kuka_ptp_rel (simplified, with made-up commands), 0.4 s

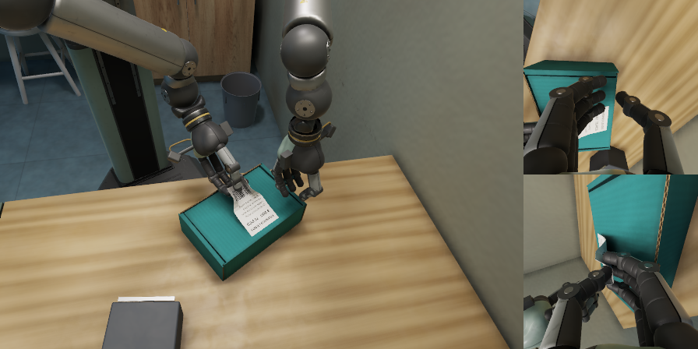R joints 90 -1 -128 99 -53 -61 2, 593 34 916, 82 10 -57, -57 -5 -82, 0, tips 0 -6 144, 23 -1 144, 0 7 146, -23 -1 144. L joints 94 13 -117 60 -65 9 -34, 681 137 928, 12 2 -99, 99 10 12, 14, tips 0 16 145, 23 -15 147, 0 -15 147, -23 -15 146. Torso joints 805. Base. Camera 968 -220 1515, -48 41 -77, 57 82 9

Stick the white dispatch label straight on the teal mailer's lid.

R: PTP_REL {A1 -0.95, A2 -0.06, A3 -0.21, A4 0.19, A5 -0.33, A6 -1.08, A7 0.48}
L: PTP_REL {A1 -0.05, A2 -0.17, A3 -0.06, A4 -0.34, A5 0.02, A6 0.13, A7 -0.13}
L: GRIP(14.1)
